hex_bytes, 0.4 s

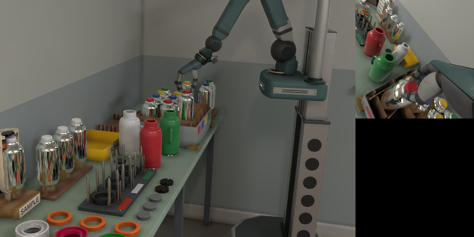R 54 444 2042, -2 100 -1, -99 -2 -13, 27, tips 15 25 124, 24 65 125, 6 67 125. Base. Camera 689, 1 27 96, 100 -4 0

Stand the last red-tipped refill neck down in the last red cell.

7F27F4A37800800800E01800800800800800800800800800800800800
